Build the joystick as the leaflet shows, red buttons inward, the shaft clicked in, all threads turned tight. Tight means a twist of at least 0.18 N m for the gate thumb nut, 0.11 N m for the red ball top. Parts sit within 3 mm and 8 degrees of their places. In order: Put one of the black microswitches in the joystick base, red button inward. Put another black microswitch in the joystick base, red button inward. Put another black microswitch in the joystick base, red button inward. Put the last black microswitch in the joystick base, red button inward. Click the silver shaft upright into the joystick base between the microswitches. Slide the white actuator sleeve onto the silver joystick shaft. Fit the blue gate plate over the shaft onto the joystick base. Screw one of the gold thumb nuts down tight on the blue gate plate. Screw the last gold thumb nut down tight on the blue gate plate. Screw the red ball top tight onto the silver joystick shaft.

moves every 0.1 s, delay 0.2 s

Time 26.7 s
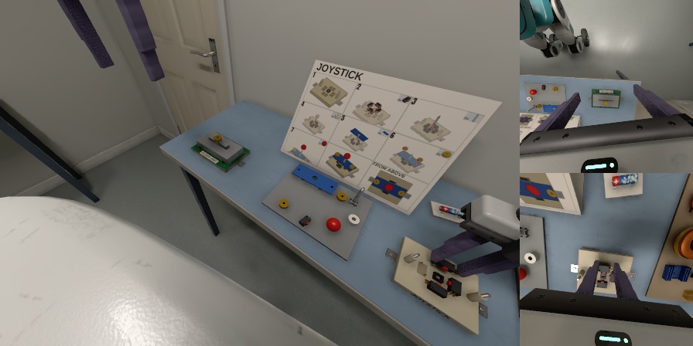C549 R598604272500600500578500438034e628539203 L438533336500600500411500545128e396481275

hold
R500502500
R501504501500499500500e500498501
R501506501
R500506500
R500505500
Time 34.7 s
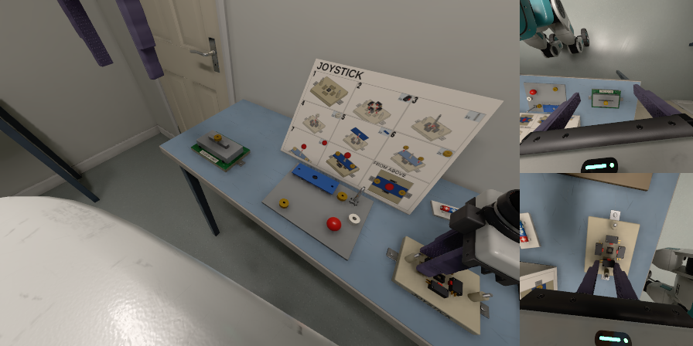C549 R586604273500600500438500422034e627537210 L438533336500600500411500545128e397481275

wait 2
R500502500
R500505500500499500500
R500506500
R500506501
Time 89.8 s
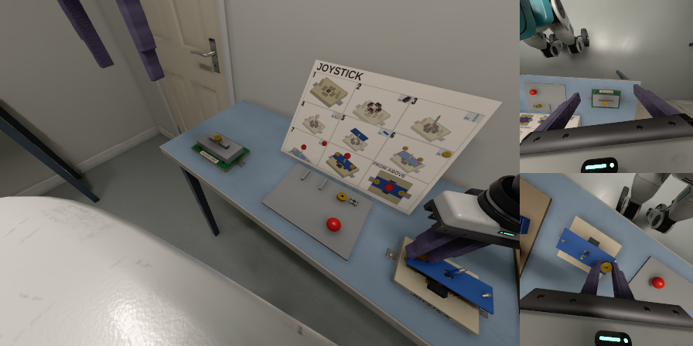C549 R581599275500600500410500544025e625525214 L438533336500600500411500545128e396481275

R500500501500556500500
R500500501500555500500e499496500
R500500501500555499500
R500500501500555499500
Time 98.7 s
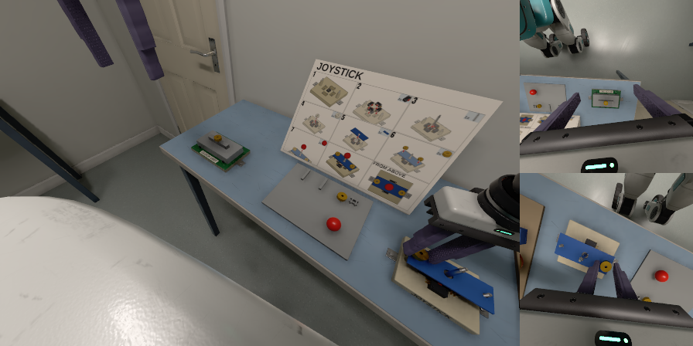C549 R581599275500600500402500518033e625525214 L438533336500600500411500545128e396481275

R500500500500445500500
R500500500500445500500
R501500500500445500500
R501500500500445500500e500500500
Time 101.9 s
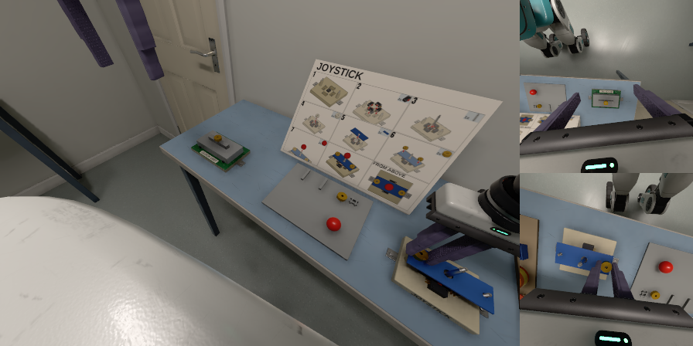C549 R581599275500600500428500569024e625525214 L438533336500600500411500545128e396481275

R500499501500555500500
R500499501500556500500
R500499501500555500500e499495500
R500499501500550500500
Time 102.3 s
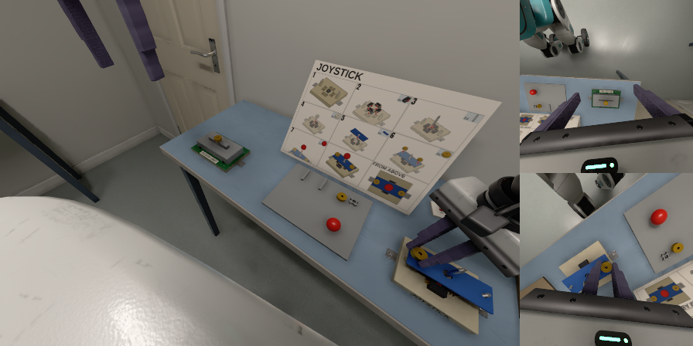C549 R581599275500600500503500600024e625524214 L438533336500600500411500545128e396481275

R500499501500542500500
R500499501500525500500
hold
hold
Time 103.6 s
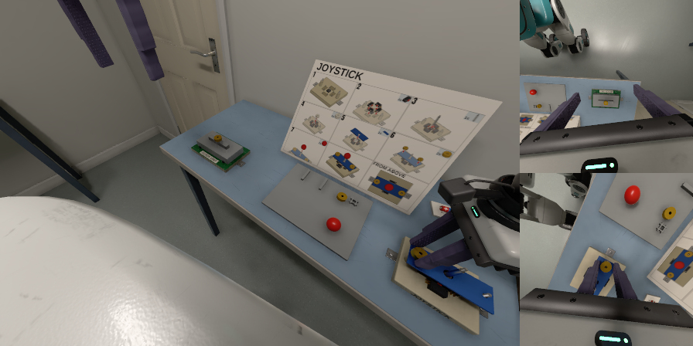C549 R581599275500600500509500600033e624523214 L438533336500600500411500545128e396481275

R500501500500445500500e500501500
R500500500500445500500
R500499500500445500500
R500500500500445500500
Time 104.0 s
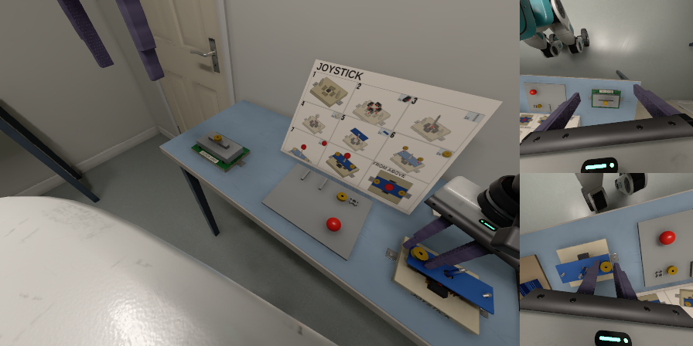C549 R581599275500600500433500574033e625524214 L438533336500600500411500545128e396481275

R500501499499444500500e500500501
R500500500500444500500
R500499501500445500500
R500500500500445500500
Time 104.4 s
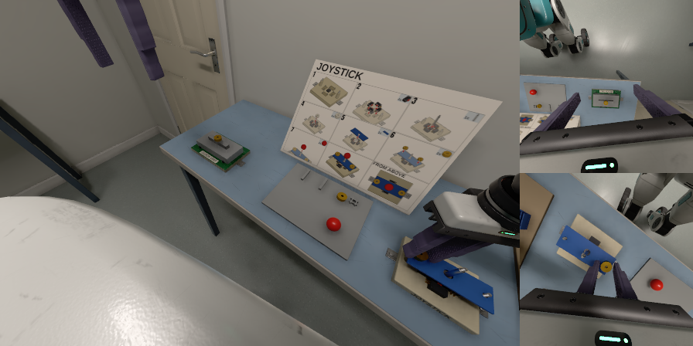C549 R581599275500600500400500499033e625525214 L438533336500600500411500545128e396481275

R500500500500445500500e501501499
R500500499500445500500
R500500500500445500500
R500501500500444500500e500500500
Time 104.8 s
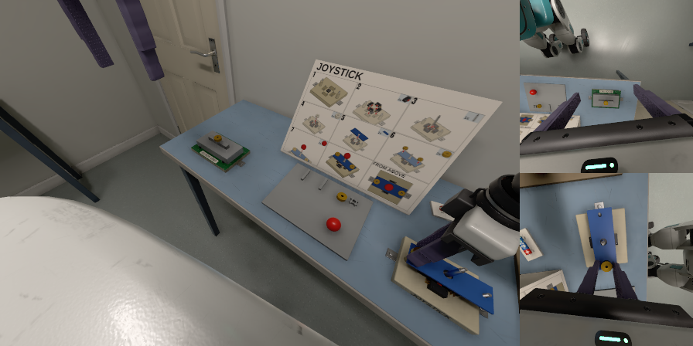C549 R581599275500600500433500426033e625527215 L438533336500600500411500545128e396481275

R500500500501444500500
R500499500501445500500
R501500500500445500500
R501501500500445500500e500500500
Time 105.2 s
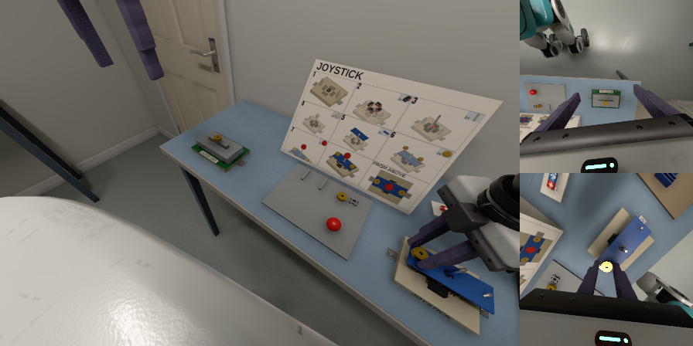C549 R581599275500600500511500401033e625527214 L438533336500600500411500545128e396481275

R500500500500445500500
R499499500500445500500
R499500500500445500500
R500500500500446500500e500501500
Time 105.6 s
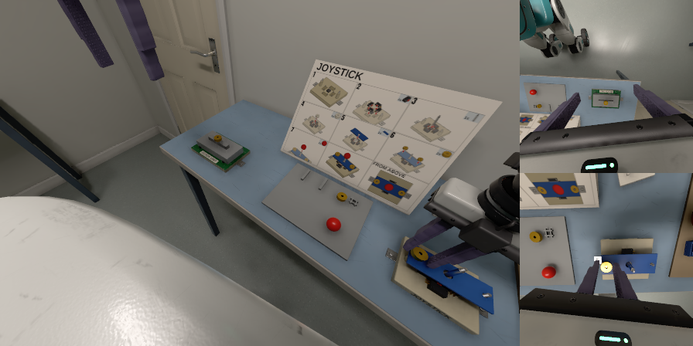C549 R581599275500600500581500441033e625529215 L438533336500600500411500545128e396481275

R500500500500452500500
R500500500500461500479
R500500500500478500500
R500500500500496500500
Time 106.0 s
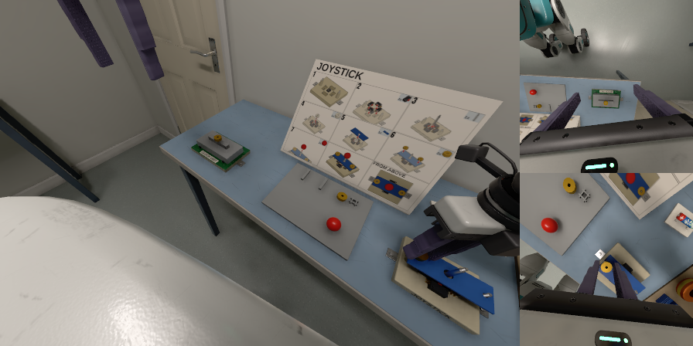C549 R581599275500600500600500508033e625529215 L438533336500600500411500545128e396481275

R500500500500510500500
R500500500500522501500
R500500500500537500500e500495499
R500500500500549500500
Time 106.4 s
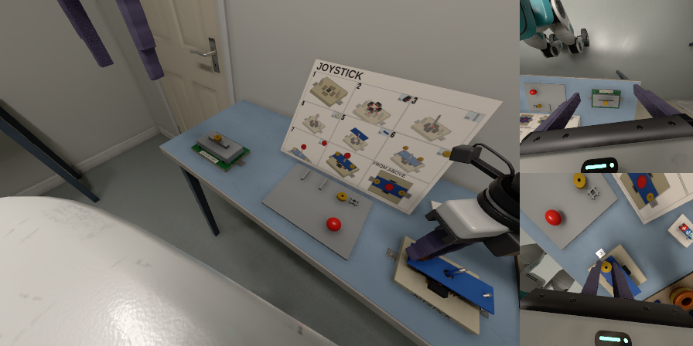C549 R581599275500600500600500498024e625529215 L438533336500600500411500545128e396481275

R500500500500554500500
R500500500500555500500
R499500500500555500500e500497500
R499500500500556500500
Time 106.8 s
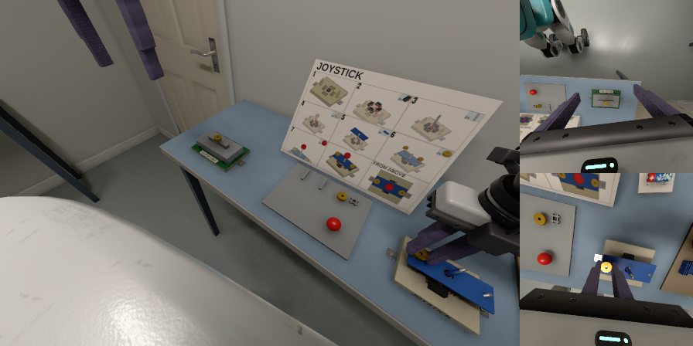C549 R581599275500600500569500428024e625528214 L438533336500600500411500545128e396481275

R499500500500556500500
R499500501500555500500e499496501
R499500501500555500500
R499500501500555500500
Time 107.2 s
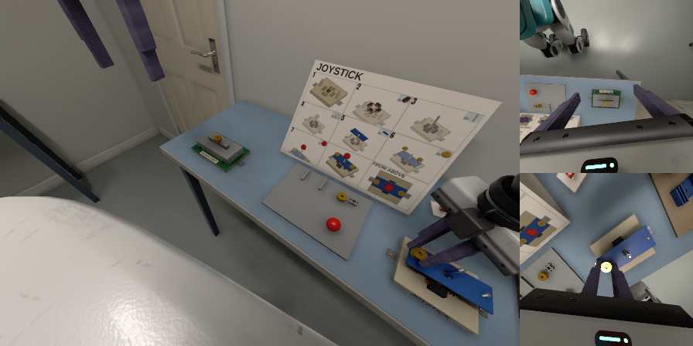C549 R581599275500600500493500400024e625527214 L438533336500600500411500545128e396481275

R499500501500555500500
R499500501500555500500e499496501
R499500501501556500500
R499500501501556500500
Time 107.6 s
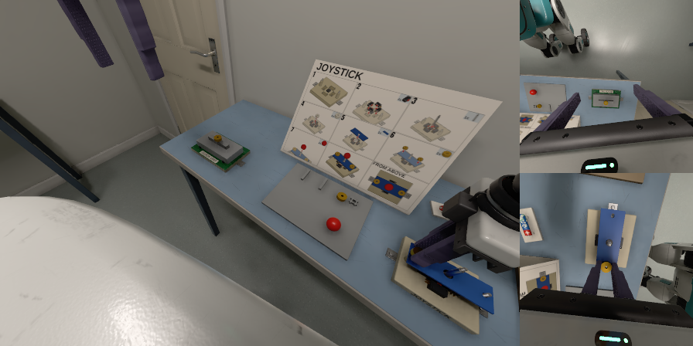C549 R581599275500600499421500438024e625526214 L438533336500600500411500545128e396481275

R500500502500555500500e499498502
R500500502500555500500
R500500502500555500500e499495501
R500500502501555499500
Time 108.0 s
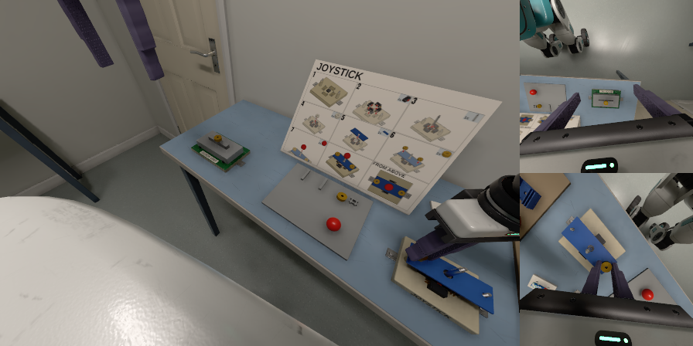C549 R581599275500600499401500517024e625526214 L438533336500600500411500545128e396481275

R500500502501556499500
R500500501500556500500
R500500501500555500500e499495500
R501500501500555500500
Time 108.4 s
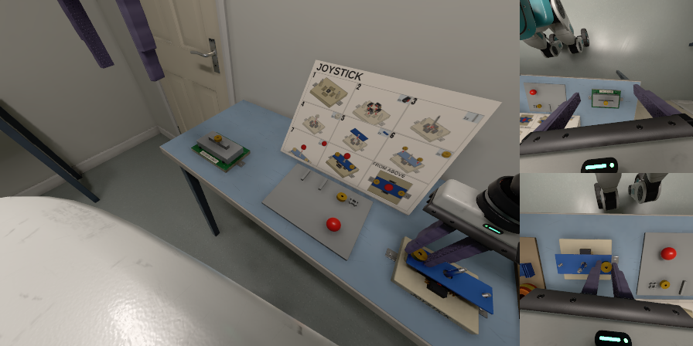C549 R581599275500600500447500585024e625525214 L438533336500600500411500545128e396481275

R501500501500555500500
R501500501500554500500
R501500501500548499500e499495501
R501500501500538499500
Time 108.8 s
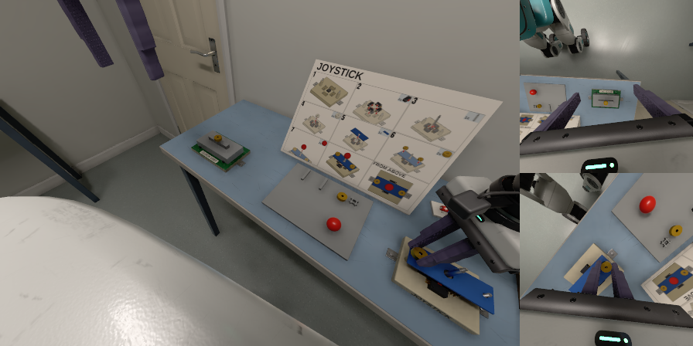C549 R581599275500600500526500597024e625523214 L438533336500600500411500545128e396481275

R501500501500522500500
hold
hold
R500500500500499500510
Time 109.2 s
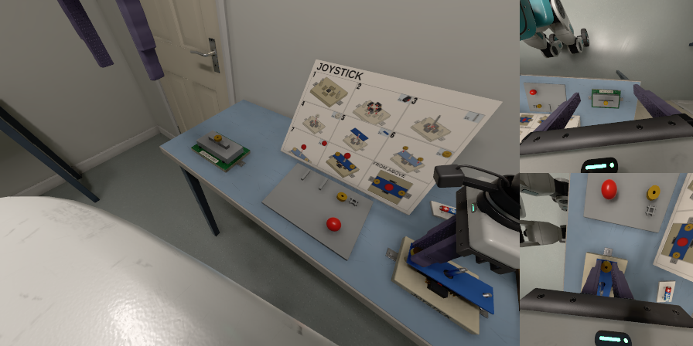C549 R581599275500600500559500581024e624522215 L438533336500600500411500545128e396481275

R500500500500497500509
R500500500500487500500
R500500500500475500500
R500500500500461500500
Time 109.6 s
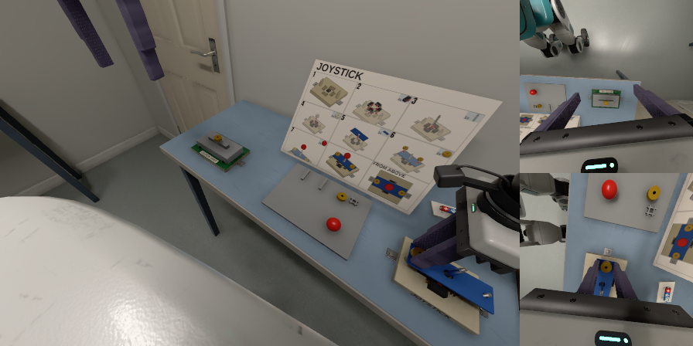C549 R581599275500600500552500586033e624522214 L438533336500600500411500545128e396481275

R500500500500451500500e500502501
R500500500500446500500
R500500500500445500500e500500500
R500500500500445500500
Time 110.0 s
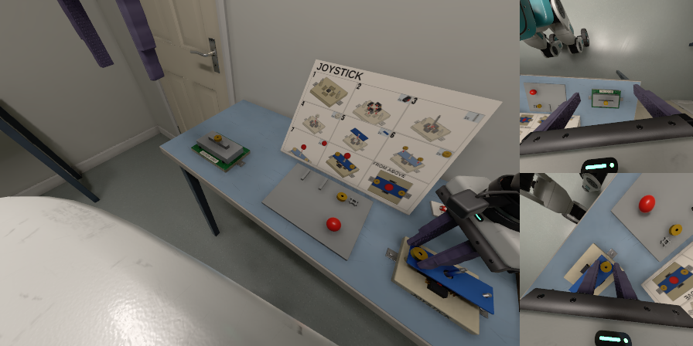C549 R581599275500600500486500599033e625524215 L438533336500600500411500545128e396481275

R500499500500444500500
R500500500500444500500
R500501500500445500500e500501500
R500500500500445500500
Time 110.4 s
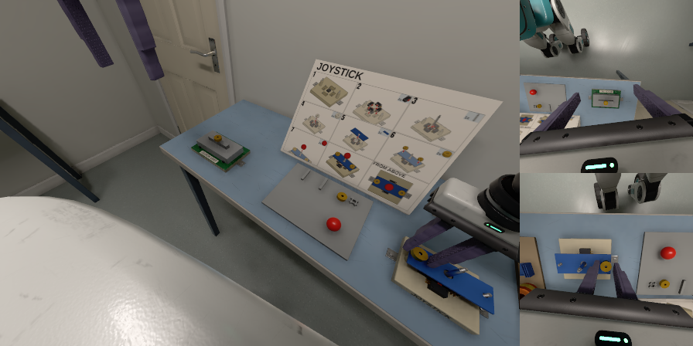C549 R581599275500600500417500556033e625525214 L438533336500600500411500545128e396481275

R500499500500445500500
R500500500500445500500e500503501
R500500500500445500500
R500500500500445500500e500501500
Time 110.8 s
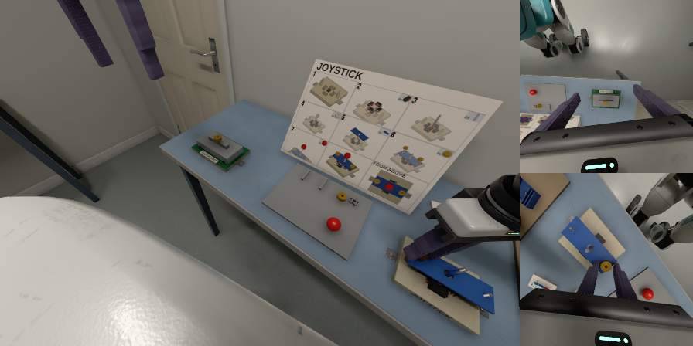C549 R581599275500600500403500476033e625526214 L438533336500600500411500545128e396481275

R501501500500444500500
R501500500500444500500
R500500499500445500500e500501500
R500500500500445500500
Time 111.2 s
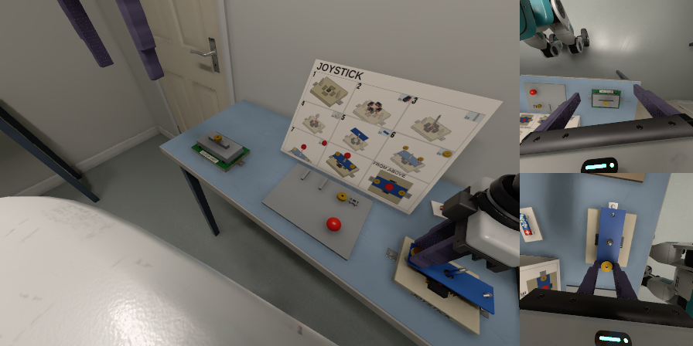C549 R581599275500600500453500412033e625527214 L438533336500600500411500545128e396481275

R500500500500445500500
R500500500500445500500e501501499
R500500500500446500500
R500500500500450500500
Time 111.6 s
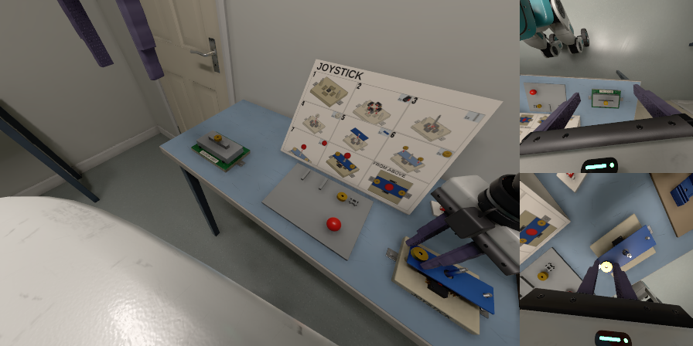C549 R581599275500600500534500406033e625528214 L438533336500600500411500545128e396481275

R500500500500459500479
R500500500500477500500
hold
R500500500500503500500
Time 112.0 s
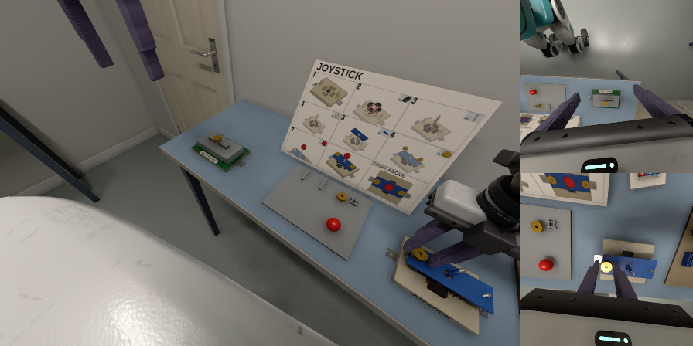C549 R581599275500600500580500440033e625529215 L438533336500600500411500545128e396481275

R500500500500511500500e500496499
R500500500500529500500
R500500500500546500500
R500500500501553500500e500496498
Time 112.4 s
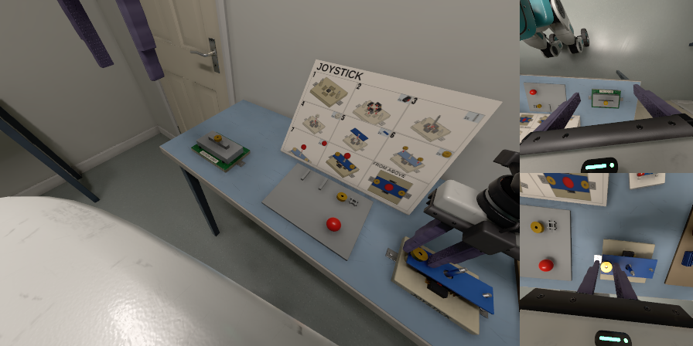C549 R581599275500600500566500425025e625528215 L438533336500600500411500545128e396481275

R500500500501555500500
R500500500500556500500
R500500500500555500500
R500500500500555500500e499497501
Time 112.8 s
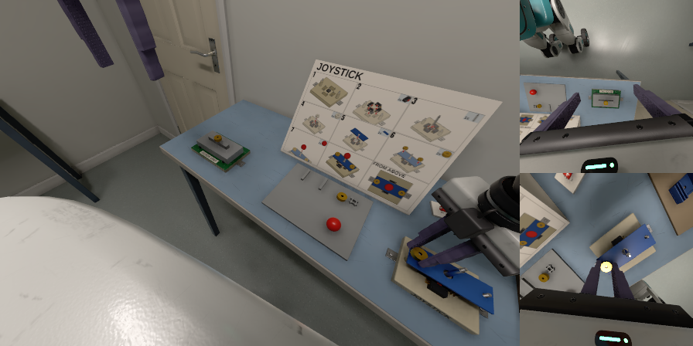C549 R581599275500600500489500401025e625527214 L438533336500600500411500545128e396481275

R500500500500556500500
R500500500500556500500
R500500500500555500500e499496501
R500500500500555500500
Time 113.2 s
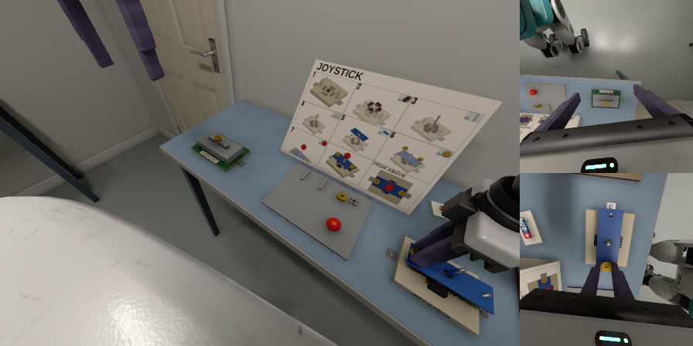C549 R581599275500600500419500441025e625527214 L438533336500600500411500545128e396481275

R500500500500555500500
R500500500500555500500
R500499500500556500500e499495500
R500499500500556500500
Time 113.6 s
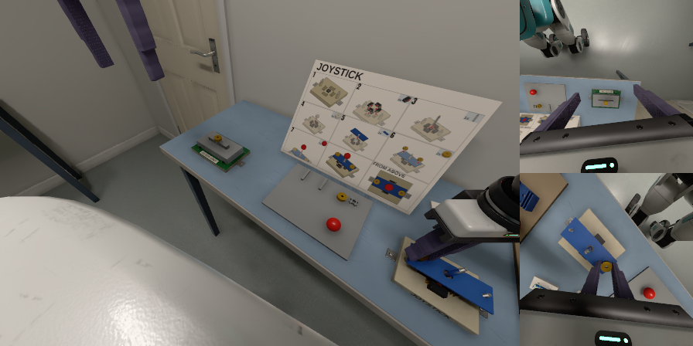C549 R581599275500600500402500520025e625526214 L438533336500600500411500545128e396481275

R500499500500555500500
R500499500500555500500e500496499
R500499500500553500500
R500499500500539500500
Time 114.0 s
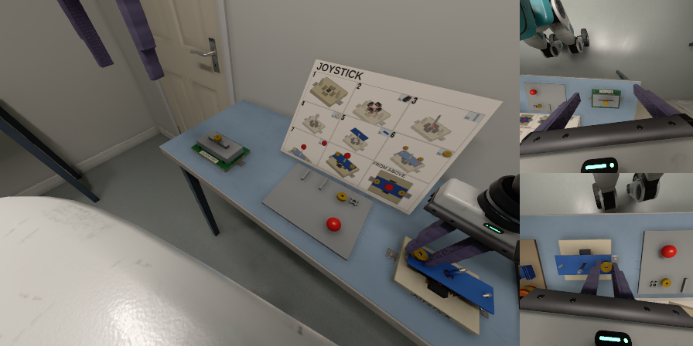C549 R581599275500600500449500586025e625524214 L438533336500600500411500545128e396481275

R500500500500522500500
R500500500500509500500
hold
hold
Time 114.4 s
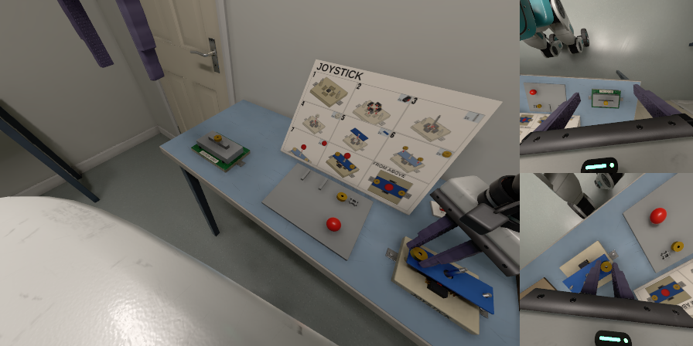C549 R581599275500600500486500599025e625524214 L438533336500600500411500545128e396481275

R500500500500506500500
R500500500500512500500
R500500500500515500500
R500500500500514500500
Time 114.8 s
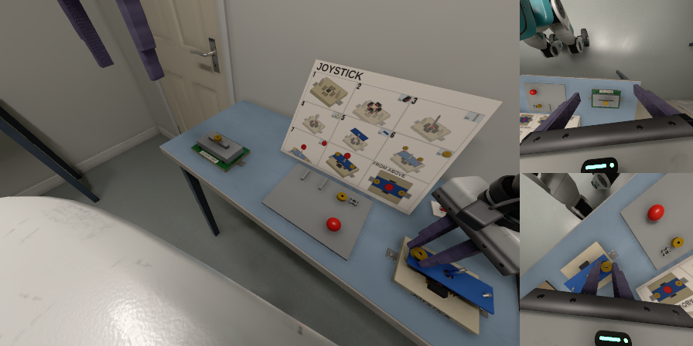C549 R581599275500600500495500600024e625524214 L438533336500600500411500545128e396481275

R500500500500508500500
hold
hold
R500500500500507500500
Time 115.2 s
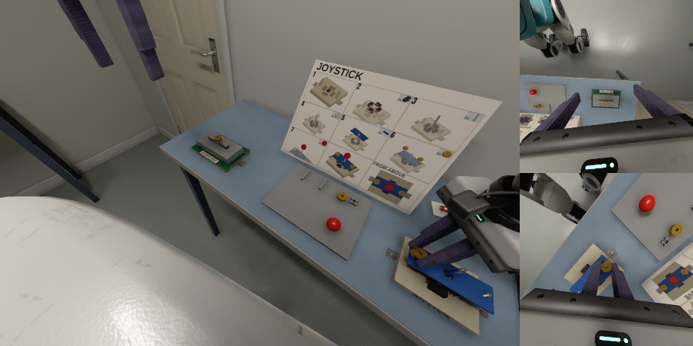C549 R581599275500600500507500600024e625524214 L438533336500600500411500545128e396481275

R500500500500513500500e499495500
R500500500500516500500
R500500500500515500500
R500500500500509500500
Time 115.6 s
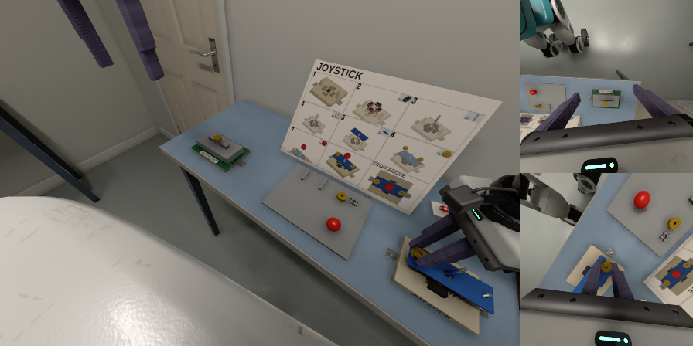C549 R581599275500600500521500598025e624523214 L438533336500600500411500545128e396481275

R500500500500504500500
hold
hold
R500500500500500500510
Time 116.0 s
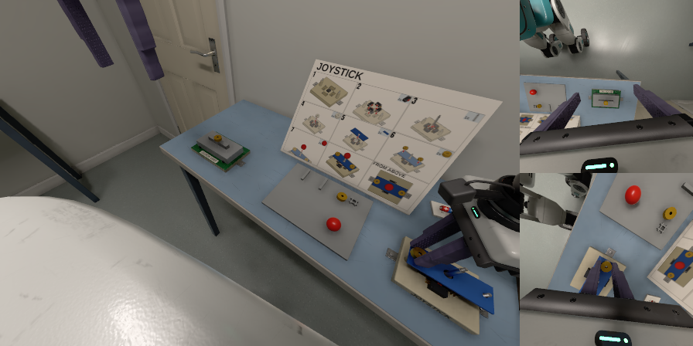C549 R581599275500600500529500596025e624523214 L438533336500600500411500545128e396481275

R500500500500500500508
hold
hold
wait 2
R500499500
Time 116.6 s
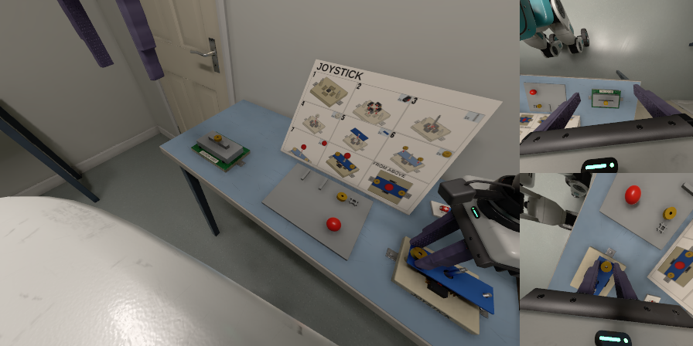C549 R581599275500600500529500596033e624523214 L438533336500600500411500545128e396481275

R500493501500498500500
R498487504500494500504
R494488511500480500500
R490493517500465500500
R488498521500457500500
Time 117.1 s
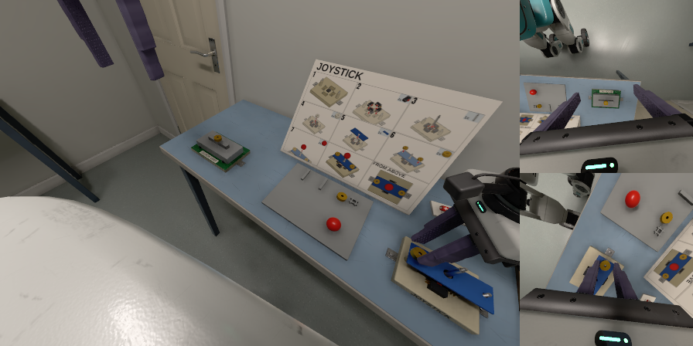C549 R580595277500600500515500599033e623521216 L438533336500600500411500545128e396481275

R487500523500455500500e490499525
R487500523500454500500e489499525
R487500522500454500500e489500523
R487500522500454500500
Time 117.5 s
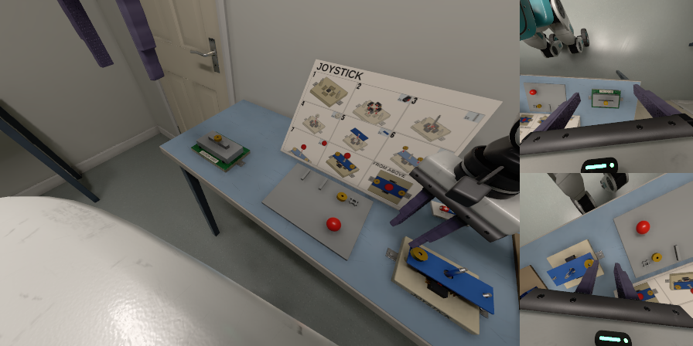C549 R574594287500600500451500587037e619521227 L438533336500600500411500545128e396481275

R487500522500454500500
R487500523501454500500
R487500523501454501500
R487500523500454500500e486501519
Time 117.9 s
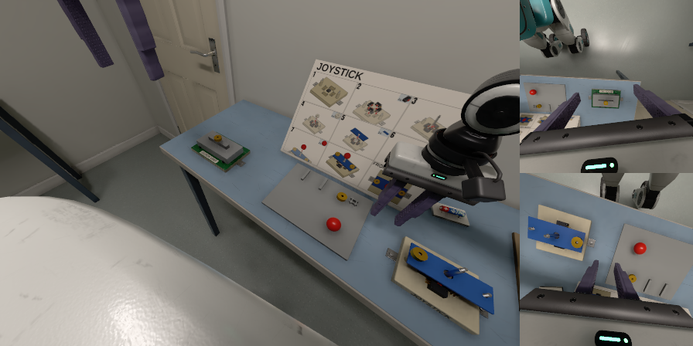C549 R569594297500600500406500535037e614523237 L438533336500600500411500545128e396481275

R488501522500454500500
R487500523501454500500
R487500522501455500500
R487500522501455500500e482502519
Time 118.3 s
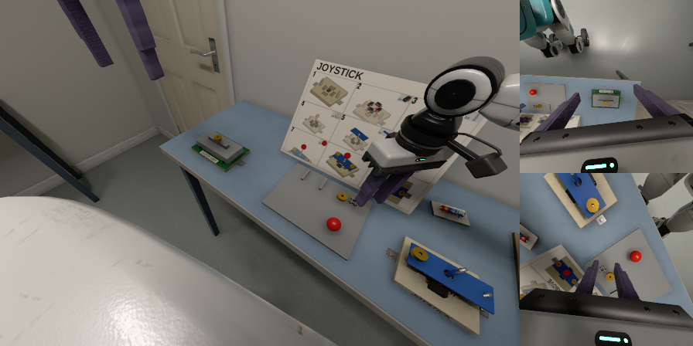C549 R563594307500600499406500467037e607525246 L438533336500600500411500545128e396481275

R488502521500456500500e482501517
R491509517500466500500
R494517511501477500500
R497516506501488500500
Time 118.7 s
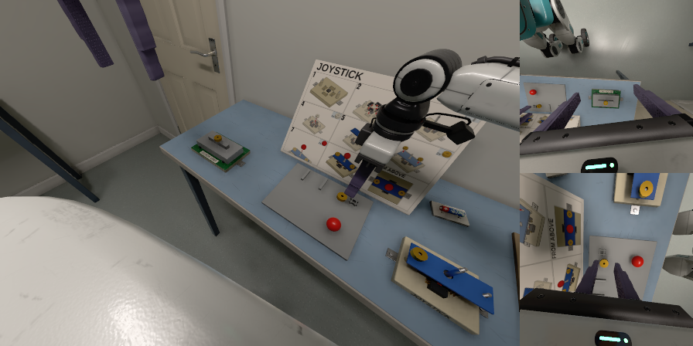C549 R558596315500600499442499418037e600527254 L438533336500600500411500545128e397481275

R499512502
R500506500
hold
hold
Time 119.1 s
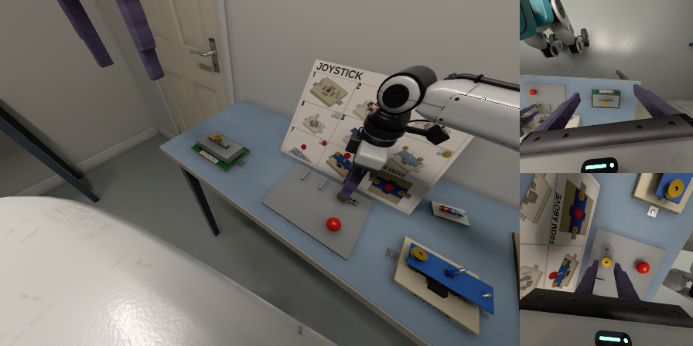C549 R557601317500600499451500413037e599530255 L438533336500600500411500545128e396481275

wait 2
R501504500
R501510500
R500515500
R500517500
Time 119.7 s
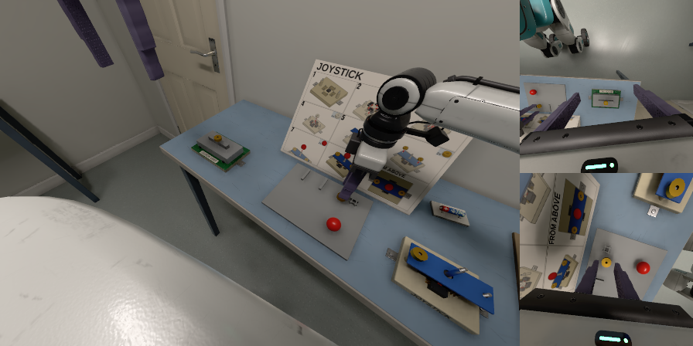C549 R557603317500600500451500413037e599531255 L438533336500600500411500545128e396481275

R500513500
R500508500
R500504500
hold
